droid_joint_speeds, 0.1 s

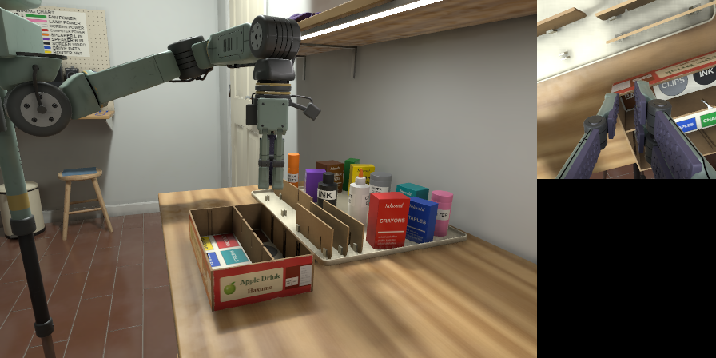R joints -24 109 87 99 70 90 -61, 668 -236 915, -1 0 -100, -26 -97 0, 16. Torso joints 613. Base. Camera 495 -831 1082, 26 93 -26, 96 -27 2

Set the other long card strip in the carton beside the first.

[-0.15, 0.08, 0.12, -0.02, -0.04, -0.10, -0.83, 0.87, 0.000, 0.000, 0.000, 0.00]
